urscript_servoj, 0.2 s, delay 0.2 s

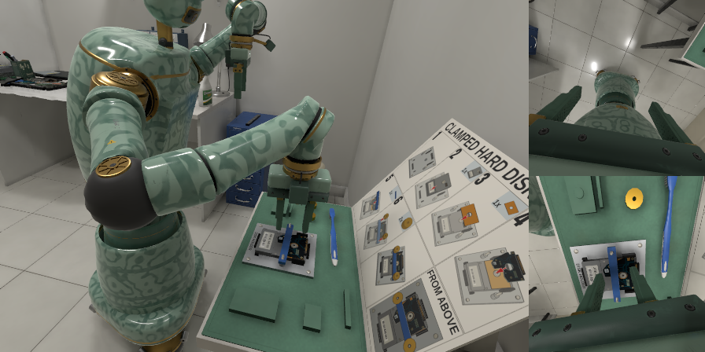R joints 86 65 -60 109 131 -129 -1, 507 -355 55, 0 0 -100, 100 -4 0, 42. L joints 146 27 -87 124 164 -106 130, 342 69 227, 0 0 -100, 0 -100 0, 110. Torso joints 169. Base. Camera 448 -805 397, -1 88 -47, 100 5 7
servoj([1.5074, 1.1428, -1.0535, 1.8974, 2.2899, -2.2466, -0.0237]) # right
rq_move(158) # right
servoj([2.5521, 0.4776, -1.5251, 2.1556, 2.8586, -1.8545, 2.2678]) # left
rq_move(0) # left
set_torso([0.169])
set_base([0.000, 0.000, 0.0000])

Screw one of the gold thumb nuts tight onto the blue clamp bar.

servoj([1.4753, 0.9478, -0.9693, 1.8305, 2.3369, -2.4201, -0.5185]) # right
servoj([2.5547, 0.4777, -1.5236, 2.1561, 2.8612, -1.8548, 2.2689]) # left
set_base([0.000, 0.000, -0.0001])
